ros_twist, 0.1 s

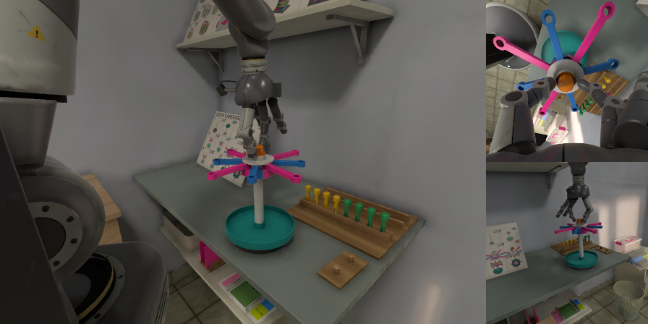R 443 -295 274, 4 -3 -100, 83 -56 5, 40, tips 0 -33 176, 30 125 157, 0 31 178, -30 122 160. Base. Camera -177 -198 444, 94 -9 -33, -11 -99 -4

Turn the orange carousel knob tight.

twist: {linear: {x: -0.005, y: 0.003, z: 0.000}, angular: {x: 0.00, y: 0.00, z: 1.68}}
gripper: {position: 0.040}
thumb: {thumb_x: 0.000, thumb_y: 0.000, thumb_z: 0.000}
index: {index_x: 0.000, index_y: 0.000, index_z: 0.000}
middle: {middle_x: 0.000, middle_y: 0.000, middle_z: 0.000}
ring: {ring_x: 0.000, ring_y: 0.000, ring_z: 0.000}
cmd_vel: {linear: {x: 0.000, y: 0.000}, angular: {z: 0.00}}
